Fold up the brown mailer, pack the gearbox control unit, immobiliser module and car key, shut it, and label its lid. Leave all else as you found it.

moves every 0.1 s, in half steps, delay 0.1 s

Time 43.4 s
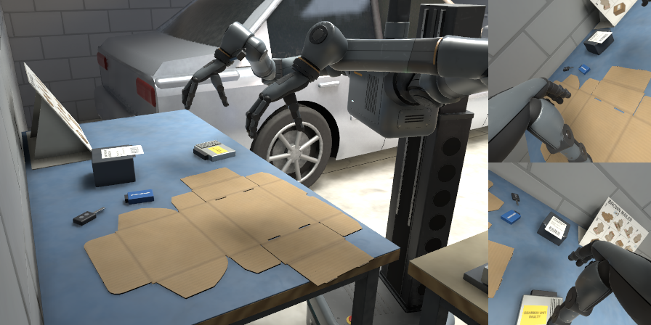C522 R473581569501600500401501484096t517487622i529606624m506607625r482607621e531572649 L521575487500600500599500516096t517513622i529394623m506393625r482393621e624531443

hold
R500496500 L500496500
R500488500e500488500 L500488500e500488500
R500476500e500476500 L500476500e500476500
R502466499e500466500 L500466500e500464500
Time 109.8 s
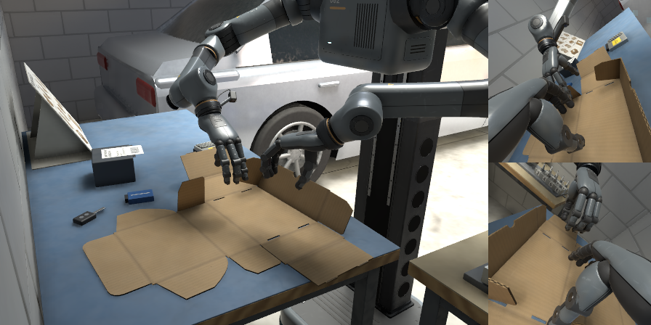C522 R492602484501600498548498412096t517487622i529606623m506607624r482607621e486535591 L528595461470595508584530455050t517487624i527420625m506421625r484420621e645540438

R509588483 L593498497508470520500t500496500i500503500m500501500e612462579
R502584499 L594500499508470520500t500505500i500496500m500498500
R499566502 L591504497508468520500
R499550502 L582524496510468520500
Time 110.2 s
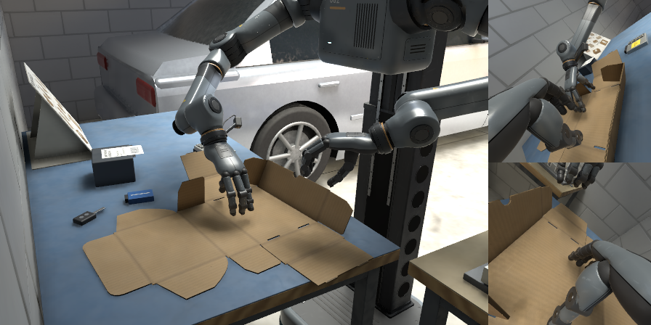C522 R494618480500600501549500413096t517487622i529606623m506607624r482607621e490543581 L547594461455589506586546477043t517482624i526423625m506422624r485421621e669531453

R500536500 L565544493510470520500i500499500
R498524501 L530570489507476515500
L497588484505486509500
R498522501t501501500m500502502 L477586478503494503500
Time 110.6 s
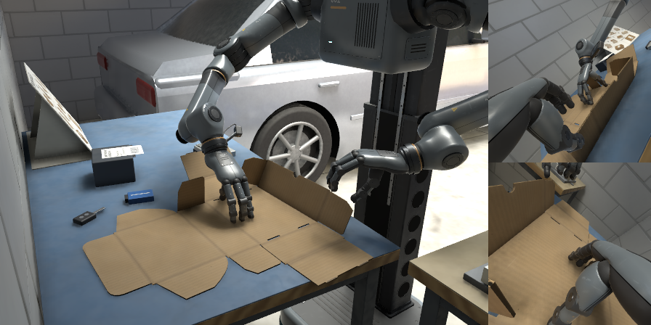C522 R494622480500600498549498413096t516486622i529606623m506606623r482607621e493546580 L557604459442582501582558497048t517485624i526421625m506421624r485421621e677527462

L468570472
R497522503t501502501m500504502 L462534466499504496500
L459500460500510492500
Rm500504501 L450488465500518485500
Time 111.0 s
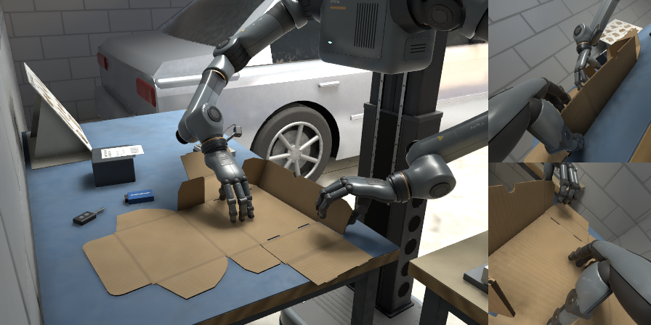C522 R494622480501600497549497413096t517486621i529606623m506605624r482607621e493547580 L550615453443582502582557496048t517485624i526421625m506421624r485421621e669538457

Rt501502501m500505501 L442490476500526479500
L442492486497530478500
Rt501503501m500506501 L442494495495528478500t499499500
L445494504497528482500
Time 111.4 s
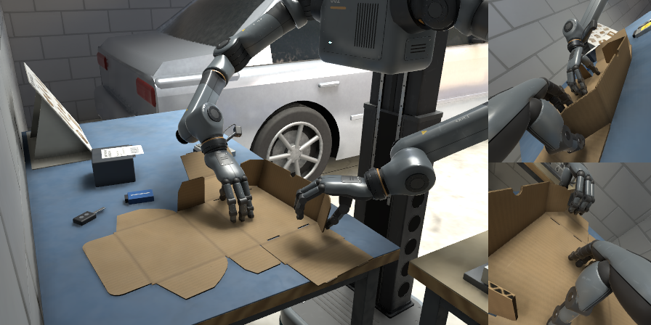C522 R494622480501600497549497413096t517486622i529606623m506605625r482607621e493547580 L539613450456589510587545479049t518487624i526421625m506421624r485421621e655532440

Rm500507500 L450494513498526488500t499498500e407450436
Rt500502501 L453494517498526494500e415460453
L455496530501530498500e411470462
L460498539504530499500e411470469
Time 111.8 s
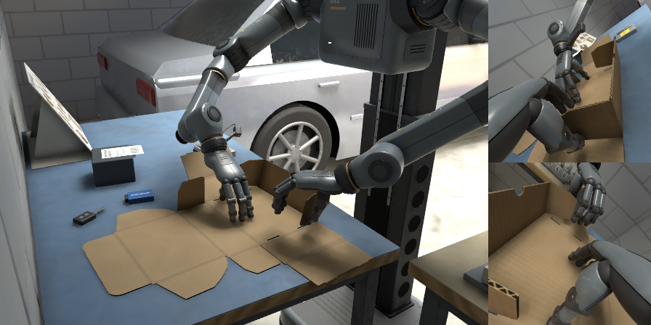C522 R494622480501600497549497413096t517487622i529606623m506606625r482607621e493547581 L529612455466593515584538461049t517487624i526421625m506421624r485421621e636523428

Rm500507500 L467502548507530496500t500497500e416478478
L475504549509528495500e420484485
Rm500507499 L485508553510528493500
L495510552508526493500
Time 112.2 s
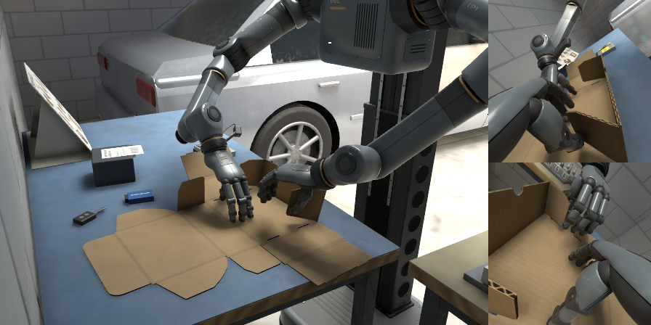C522 R494622480501600497549497413096t517487622i529606623m506607625r482607621e493547581 L524612466473593527575538446048t516485624i526421625m506421624r485421621e617518423

L504510547506524494500
L510510539507522496500
Rm500503500 L511508530505516496500
Rm500502500 L511508522503510497500
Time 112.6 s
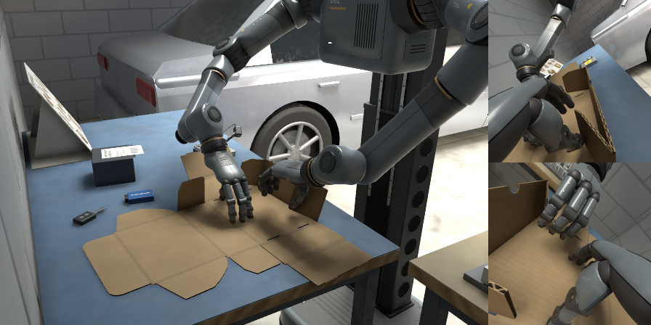C522 R494622480500600497549498413096t517487622i529606623m506610624r482607621e493546580 L526614476482592535566538435047t516485624i526421625m506421624r485421621e606516422

Rt499503501 L510508514
Rm500501501 L506506506
L501502502t501500499
Rm500500501
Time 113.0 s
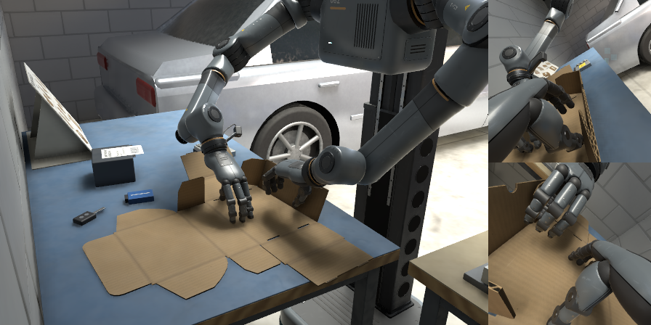C522 R494622479500600498549498413096t517487622i529606623m506610624r482607621e493546580 L528614479484592536564537433047t516484624i526421625m506421624r485421621e605516423

Rm500500501
Rm500499501 Lt501501500
hold
Rt499504501m500498502 Lt501501501
L496504495
Rm500498502
Rm500497502 L498504494t501501500
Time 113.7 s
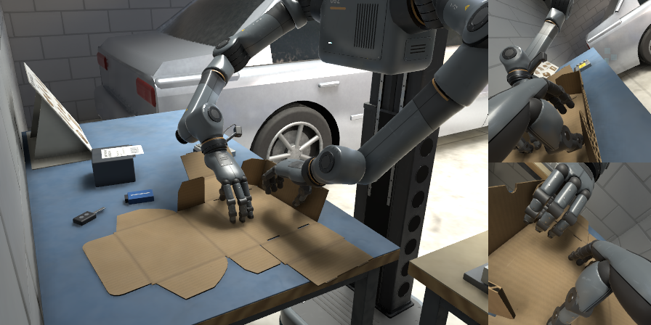C522 R494622479500600497549497413096t517486622i529606623m506609624r482607621e493546580 L528614479484592536564537433047t517485623i526421625m506421624r485421621e605516423

Lt501501500
Rt499505501
Rm500496502 L498502499
Rt499506502
Rt499507502
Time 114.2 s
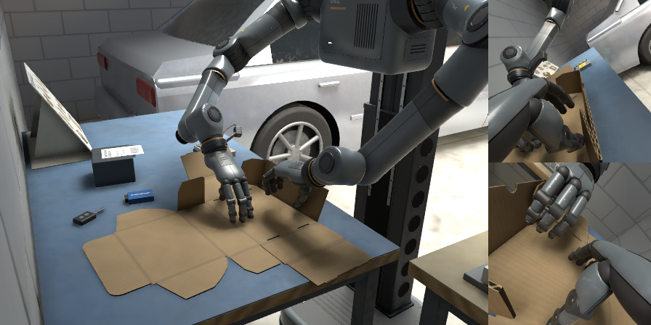C522 R494622479500600497549497413096t517486621i529606623m506609624r482607621e493547580 L528615479484592536564537433048t517486624i526421625m506421624r485421621e605516423

Rm500495501
Rt499508502
Rm500494501
Rt500509502m500494502
hold
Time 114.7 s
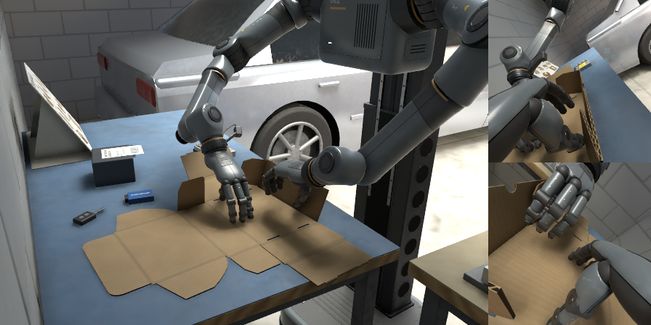C522 R494622479500600497549498413096t517486621i529606623m506609624r482607621e493546580 L528615479484592536564537433048t517486624i526421625m506421624r485421621e605516423

Rt500510503m500493503 Lt500501500
Rt500510503
Rt500510503m500492503
Rt500509502 Lt500500501
Rm500492502
Rt499508501
Rt499507501m500491502 Lt500500499
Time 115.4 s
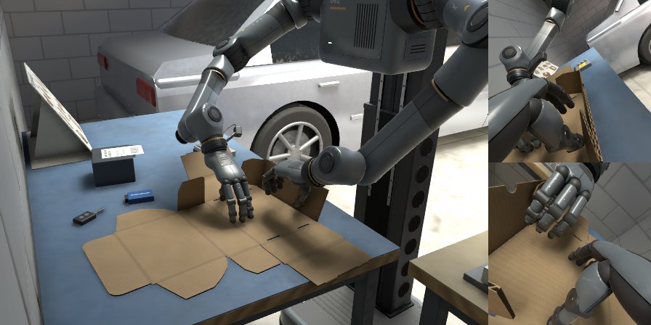C522 R494622479500600497549497413096t517488622i529606623m506609624r482607621e493546580 L528615479484592536564537433048t517486624i526421625m506421624r485421621e605516423

Rt499506501 Lt500500499
Rt500504500
Rt500503500m500491502 L497502497
L491494484500494500500
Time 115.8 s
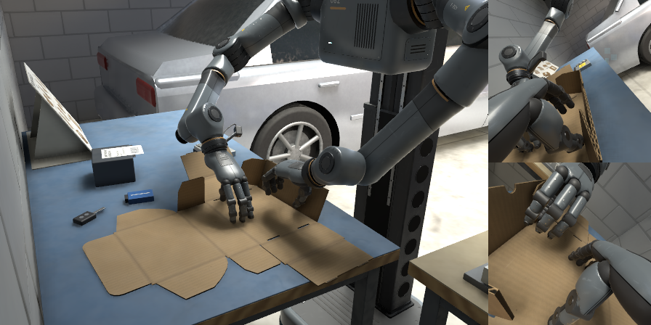C522 R494622479500600498549498413096t516489622i529606623m506608624r482607621e493546580 L528615479484592536564537433048t516486623i526421625m506421624r485421621e605516423

Rt500504501m500491502 L485484465497486503500
Rm500491502 L484480448495478506500t501500500
L490482438494470506500
L500488433492468507500
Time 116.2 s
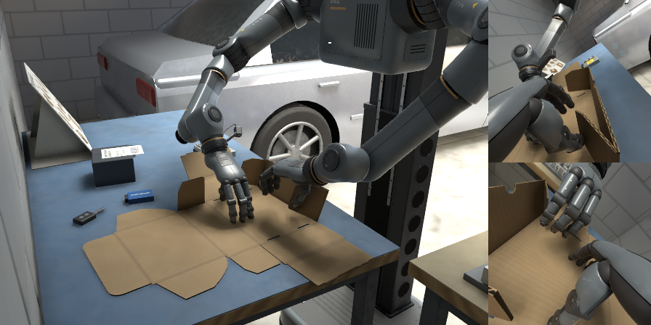C522 R494622479500600498549498413096t517488621i529606623m506607624r482607621e493546580 L525612473478592532570538439048t517486623i526421625m506421624r485421621e610515422

Rt501505501 L513492433489468505500
L525498438491468505500
L534502446495468504500
L526476463499474502500
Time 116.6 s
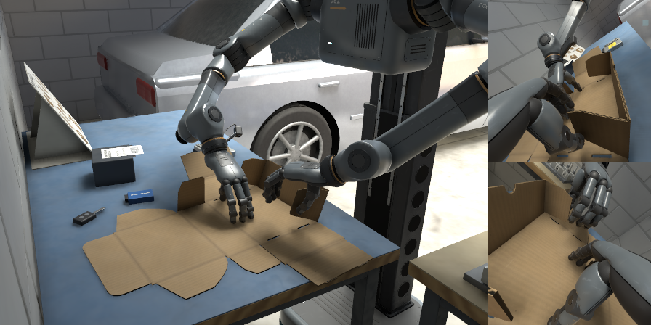C522 R494622479500600498549498413096t517488621i529606623m506607624r482607621e493546580 L527609459468593520581538455048t517486623i526421625m506421624r485421621e627518424

L511434480499482502500
Rt501504501 L489430472499486502500
Rm500491503 L472456448501486504500
L459494427502486506500t499500500
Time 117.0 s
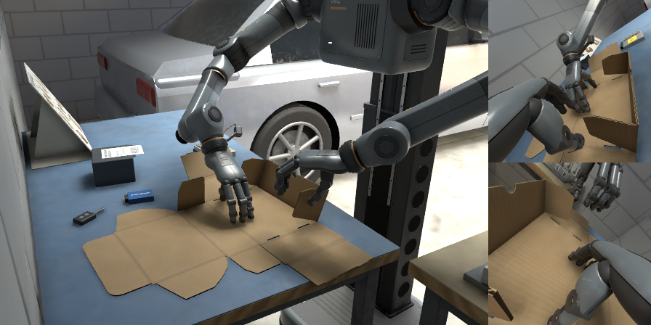C522 R494622479500600498549498413096t517489621i529606623m506608624r482607621e493546580 L531599452464592513586539467048t517486623i526421625m506421624r485421621e642517429

L455526415501488504500e452506481
L455538413501488504500e439512479
L454540412501488504500e443518484
Rm500491502 L457544419501490502500
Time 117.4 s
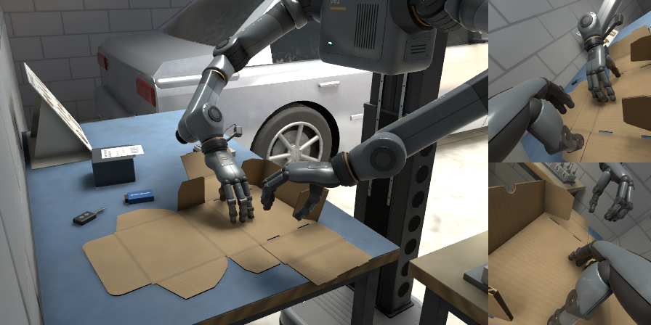C522 R494622479500600497549497413096t517489621i529606623m506607625r482607621e493546580 L521601436459591511588542476048t517486623i526421625m506421624r485421621e633517426

L458548425501490502500
L467552447501492502500
L481556479
Rt501504501 L491550497
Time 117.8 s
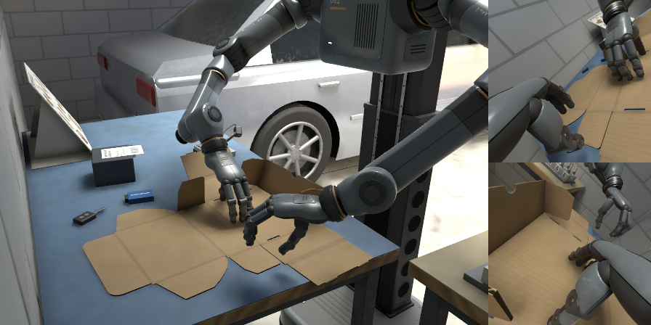C522 R494622479500600497549497413096t517489621i529606623m506607625r482607621e493546580 L513611421457590509588544483048t516486623i526421625m506421624r485421621e621524424

L496538501
Rm500491501 L498522501
Lt500501500
hold
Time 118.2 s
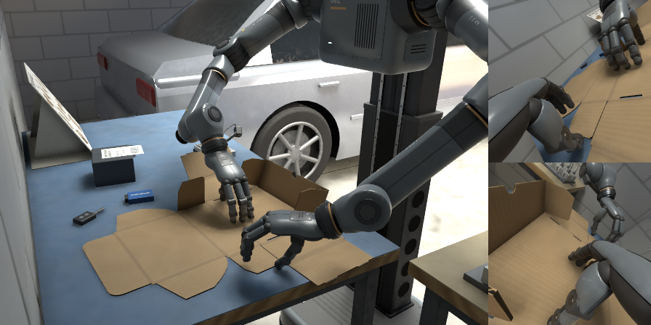C522 R494622479500600497549497413096t517489621i529606623m506607625r482607621e493546580 L512618421457590508588544483046t516484623i526421625m506421624r485421621e618529426

Rt502504501 Lt501503501
Rm500491502
Lt501504501
hold
Lt501505501
hold
Rm500491503 Lt501505500
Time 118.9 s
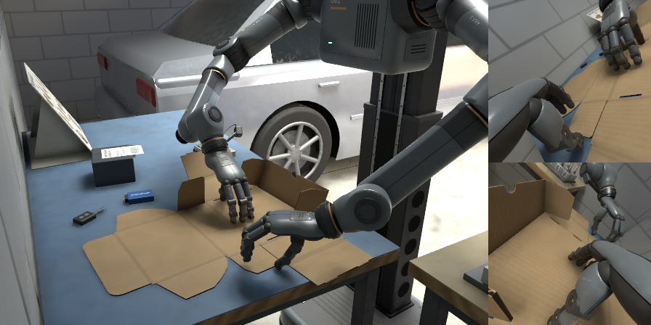C522 R494622479500600498549498413096t517489622i529606623m506607624r482607621e493546580 L512618421457590508588544483046t517484624i526421625m506421624r485421621e618529425

Lt501506500
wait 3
Lt501506500
hold
hold
L498512501t501506501
L497512503
Rm500490502 L492512507
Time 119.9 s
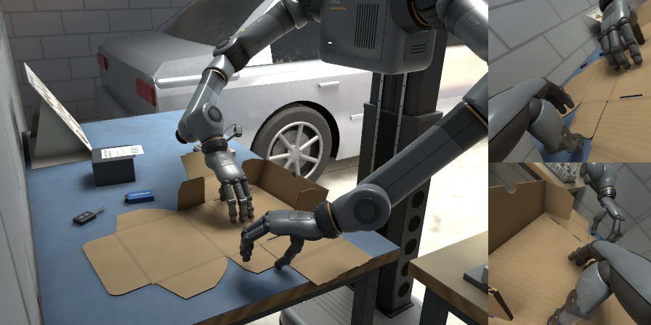C522 R494622479500600497549498413096t517489622i529606623m506607625r482607621e493546580 L512618421457590508588544483048t517485623i526421625m506421624r485421621e618529425

Rt502504501 L487512512
L488514514t502505500
L491514511t503503500
L494512508
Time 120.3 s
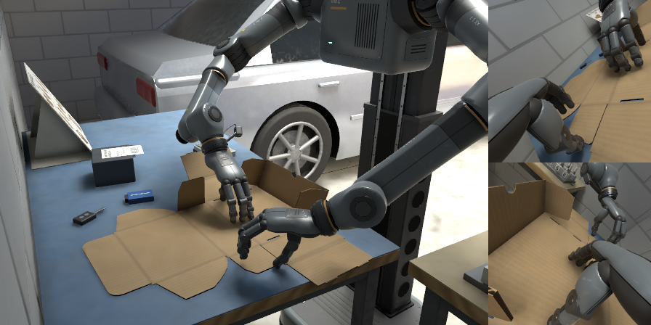C522 R494622479500600497549498413096t517489622i529606623m506607625r482607621e493546580 L510617422457590508588543483051t515488624i526421625m506421624r485421621e618529426

L497508505t504501500
Rt502504501 L499502502t504500501
L499494502t505499501
Rt502504501 L497488503
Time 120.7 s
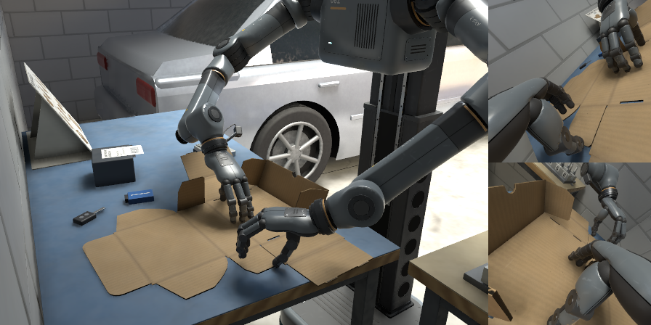C522 R494622479500600497549498413096t517489622i529606623m506607625r482607621e493546580 L510617423458590508588543482052t515489623i526421625m506421624r485421621e618530426

L495482504t504496500
Rm500491501 L494478506t503495500
L490474509501502502500t503493500
L488470514501506502500t503492499
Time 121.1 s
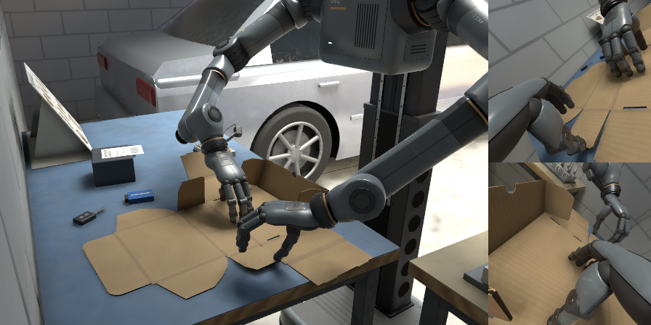C522 R494622479500600497549498413096t517489622i529606623m506607625r482607621e493546580 L510613423457590508588543483054t517491624i526421625m506421624r485421621e620528425

Rm500491502 L483466520503508503500t503491499
L479466527504510505500t504490499
L473468535504514505500t504488499
L471472540503514503500t502492500
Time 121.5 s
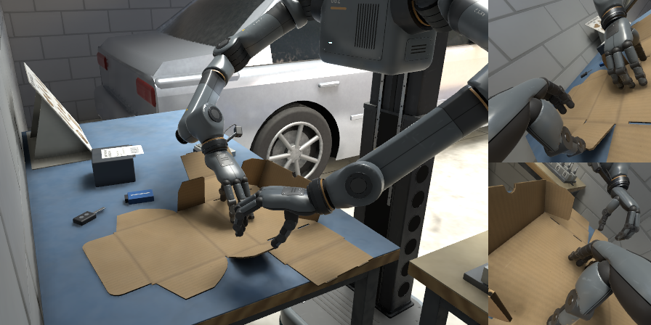C522 R494622479500600498549498413096t518488622i529606623m506607624r482607621e493546580 L508606426456589510586545478052t517489623i526421625m506421624r485421621e620523424

Rm500491503 L472476538501514504500t498501500
Rm500491503 L471484542502516506500t497504501
L468492545504516505500
L465504544503516503500
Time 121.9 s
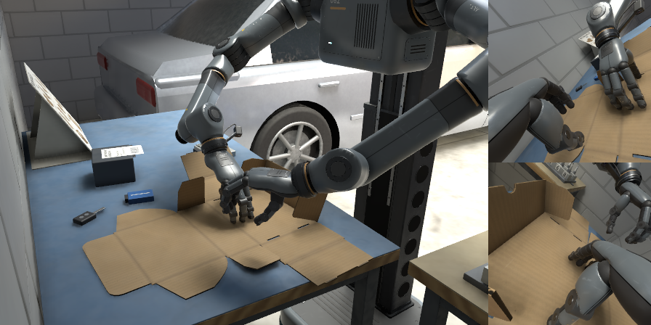C522 R494622479500600498549498413096t517489622i529606623m506607624r482607621e493546580 L502601436455588517582548469046t518483623i526421625m506421624r485421621e615521423

L466518538501516502500
L468530533500516500500e447510504
L470538526500514500500e444512507
Rt501503501 L474540518500514500500e447520510
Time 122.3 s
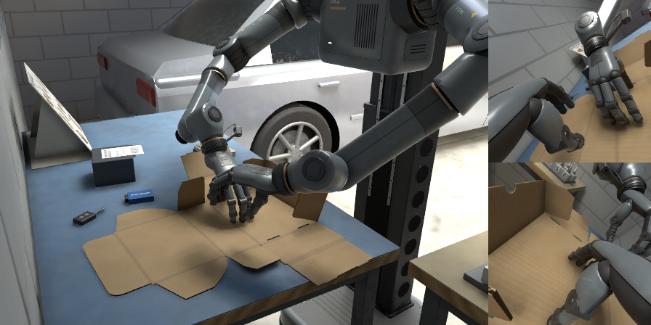C522 R494622479500600497549498413096t518489622i529606623m506607625r482607621e493546580 L496604446456587523577550460048t517485624i526421625m506421624r485421621e605523424

L479538513500512500500e455522512
L484534509
L487532506
Rm500492502 L493528504
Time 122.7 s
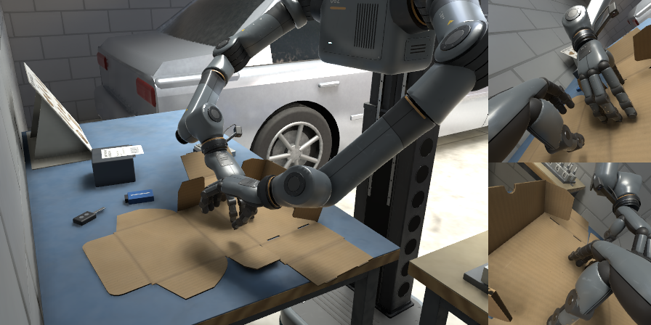C522 R494622479500600497549497413096t517488622i529606623m506606625r482607621e493546580 L492611449457586527573550453048t517485624i526421625m506421624r485421621e596527426

Rt501503500 L494518502
L498510499
hold
Rm500492502
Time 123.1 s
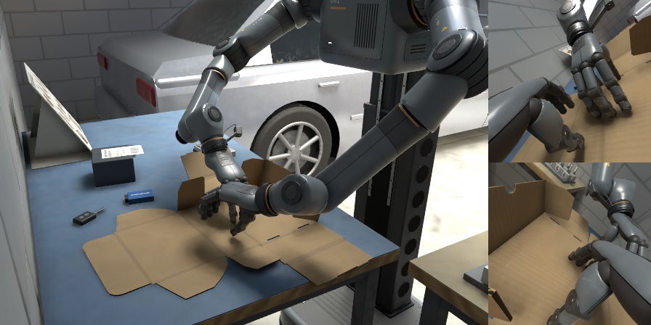C522 R494622479500600497549498413096t517489621i529606623m506607625r482607621e493546580 L491615450457586526573550454048t517485624i526421625m506421624r485421621e594530428

hold
L498504499
hold
hold
hold
Rt500503501
hold
hold
hold
hold
Rm500493502
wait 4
Rm500493501
L499494496
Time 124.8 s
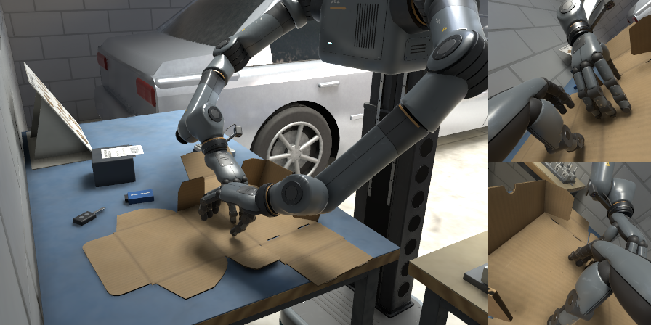C522 R494622479500600497549498413096t517489622i529606623m506607625r482607621e493546580 L491615450457587526573550454048t517485624i526421625m506421624r485421621e594530428

L501474496
Rm500493502 L507458489502496499500
L521454479502490499500
L531458465499484498500
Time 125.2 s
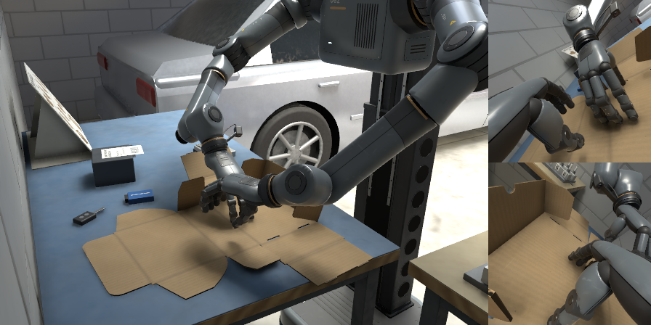C522 R494622479500600498549498413096t517489622i529606623m506607624r482607621e493546580 L492609449457586526574550456048t517485624i526421625m506421624r485421621e597526426

L537468457499480498500
L537480451499480498500
L536488447499482498500
L527480452499484496500
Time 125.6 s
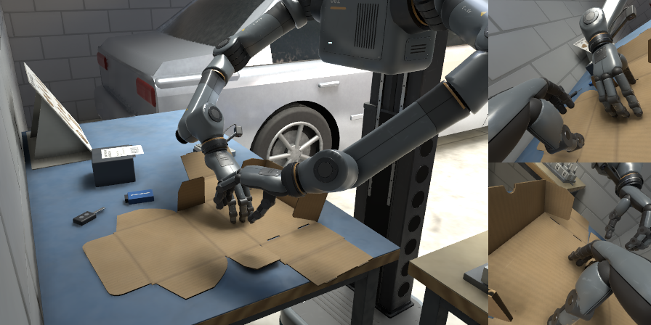C522 R494622479500600498549498413096t517489622i529606623m506607624r482607621e493546580 L501602439455587518580549466048t517485624i526421625m506421624r485421621e611522423

L511458474
Rm500493503 L500450492
L498472499
hold
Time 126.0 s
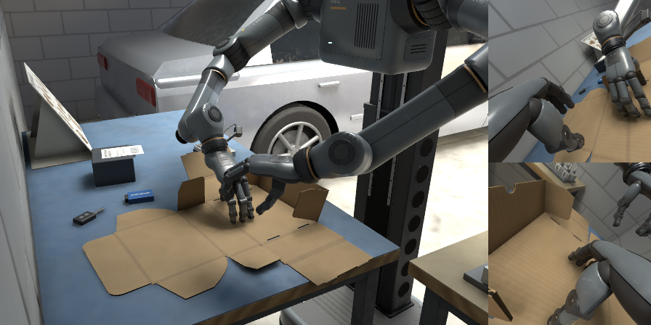C522 R494622479500600498549498413096t517489622i529606623m506607624r482607621e493546580 L504593434455588515583548471048t517485624i526421625m506421624r485421621e618516423

Rt501503500
hold
Rm500492502
hold
L495502497
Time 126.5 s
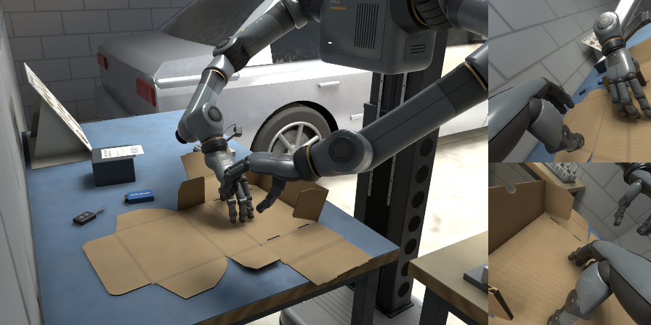C522 R494622479500600497549498413096t517489621i529606623m506608625r482607621e493546580 L504593434455588516583548470048t517485624i526421625m506421624r485421621e618515423

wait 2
L498504499
Rm500492501
hold
Rt501503501
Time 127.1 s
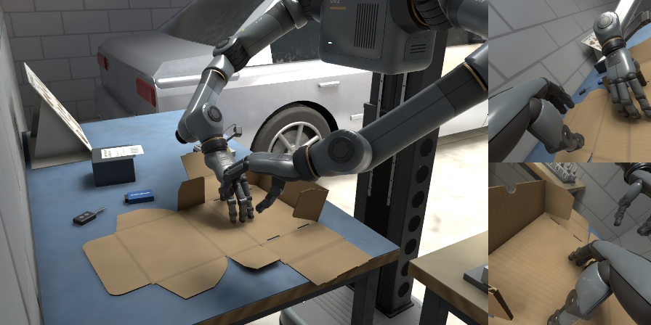C522 R494622479500600498549498413096t517489621i529606623m506608624r482607621e493546580 L503593434455588516583548470048t517485624i526421625m506421624r485421621e618515423

hold
hold
Rm500492502
hold
hold
Rm500492503
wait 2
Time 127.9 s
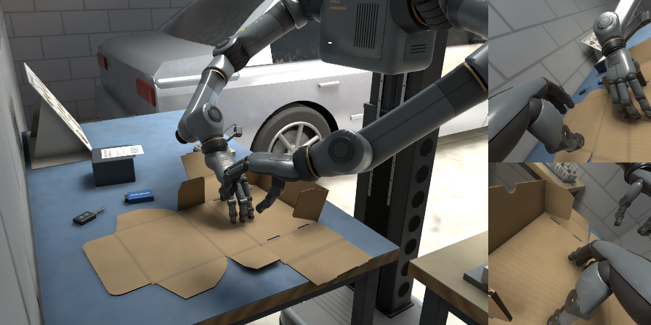C522 R494622479500600498549498413096t517489621i529606623m506607624r482607621e493546580 L503593434455588516583548470048t517485624i526421625m506421624r485421621e618515423

hold
hold
hold
hold
Rm500492502
Rt500503501
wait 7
Rm500493502
hold
hold
hold
hold
hold
Rm500493501
Rt501503500
hold
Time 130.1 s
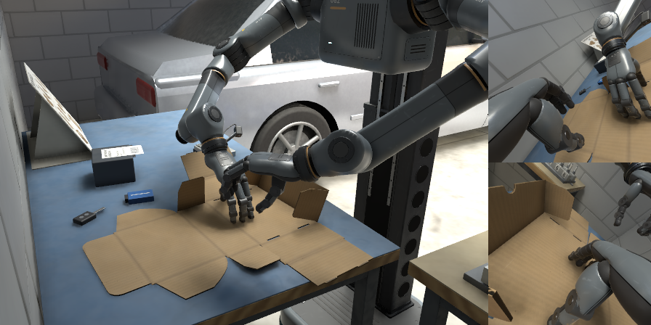C522 R494622479500600497549498413096t517489622i529606623m506607625r482607621e493546580 L503593434455588516583548470048t517485624i526421625m506421624r485421621e618515423

Rm500493502
hold
hold
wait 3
L513530469501492498500
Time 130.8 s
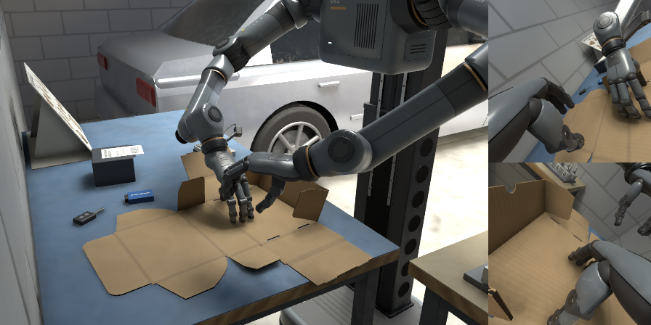C522 R494622479500600498549498413096t517489621i529606623m506608624r482607621e493546580 L503593434455588516583548470048t517485624i526421625m506421624r485421621e618515423

Rm500492503 L530556441501484496500e509520503
L538570432498482494500e514524506
L533570438498482494500e508530506
L519568461499488496500
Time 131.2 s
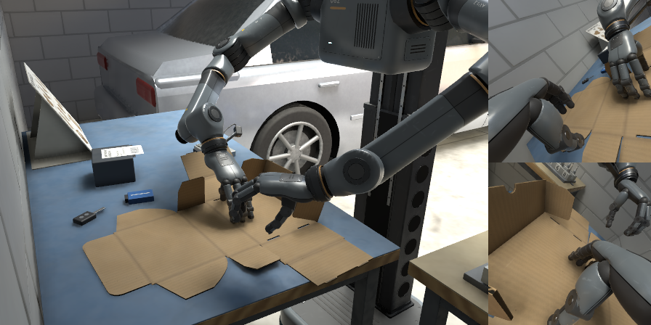C522 R494622479500600498549498413096t517489621i529606623m506608625r482607621e493546580 L509603425456589511586546478048t517485624i526421625m506421624r485421621e620519423

L505562482
Rm500492502 L498552494
L496540501
Rm500491502 L492524507
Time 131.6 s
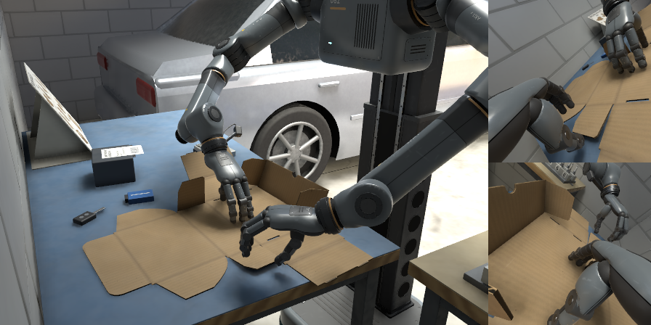C522 R494622479500600497549498413096t517489621i529606623m506608625r482607621e493546580 L512615419457590509588544482048t517485624i526421625m506421624r485421621e618526425

L488510510
L488508510
L492508507t501501500
hold
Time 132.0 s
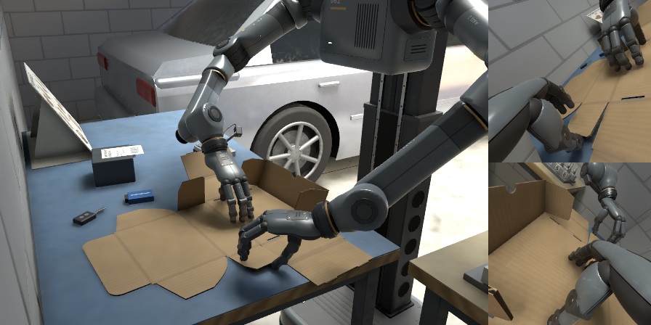C522 R494622479500600497549498413096t517489621i529606623m506607625r482607621e493546580 L510617421457590508588544482048t515485624i526421625m506421624r485421621e617529425

Lt503500500
hold
Lt504500500
Rm500492501
hold
Lt505499500
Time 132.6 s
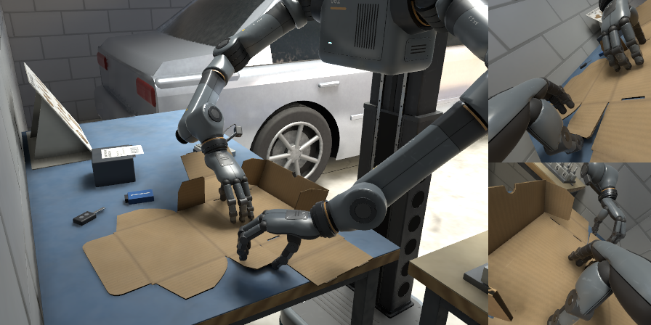C522 R494622479500600498549498413096t517489621i529606623m506607624r482607621e493546580 L510618421457590508588544482049t515486623i526421625m506421624r485421621e617529425

Lt505499501
hold
Rm500491502 Lt505499501
hold
Rm500491503
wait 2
Rt500503501 Lt505499500
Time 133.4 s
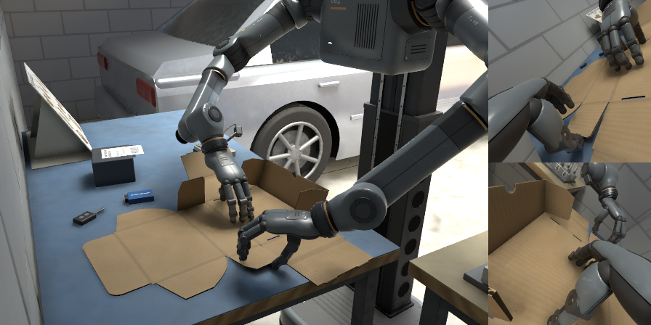C522 R494622479500600497549498413096t517489621i529606623m506607625r482607621e493546580 L510617421457590508588544482048t516486624i526421625m506421624r485421621e617529425

hold
Lt506499500
Rm500492502
L494504506
L494498506t505499501
L494492506
Rm500493502 L492486509
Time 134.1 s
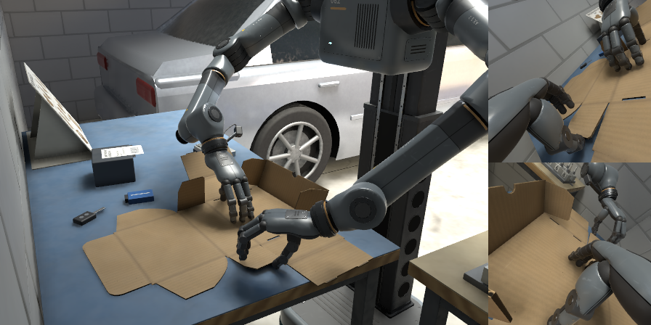C522 R494622479500600497549497413096t517488621i529606623m506606625r482607621e493547580 L510617421457590508588544482050t517488624i526421625m506421624r485421621e617528425

L491482513t504496500
L490478516502504501500
L486472521503508503500t505494500
L483472526503510503500
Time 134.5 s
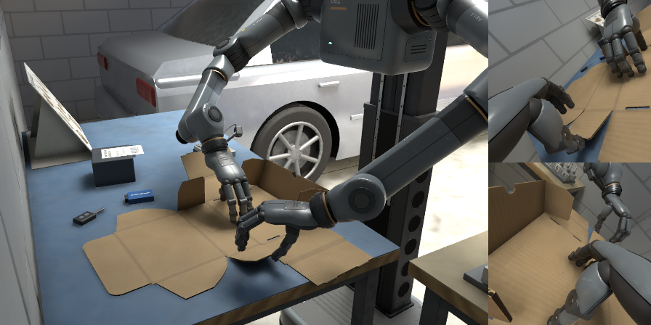C522 R494622479500600497549498413096t517489622i529606623m506606625r482607621e493546580 L509612422457590509587544480051t516488624i526421625m506421624r485421621e618526425

L478474532503512503500t506493500
Rm500493502 L475474528501512504500t502496499
Rm500493502 L474476533501512504500t500497499
L476480537503512503500t499499499
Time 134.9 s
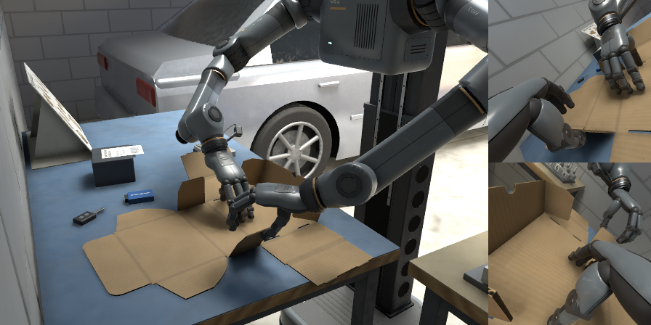C522 R494622479500600497549498413096t517489622i529606623m506607625r482607621e493546580 L505606430455588513584547473046t521483624i526421625m506421624r485421621e616523424

L472484538503514503500t498500500
L470490538503514503500t498500500
Rm500493501 L470496538501514504500t498500500
L469502541501512502500t498500500
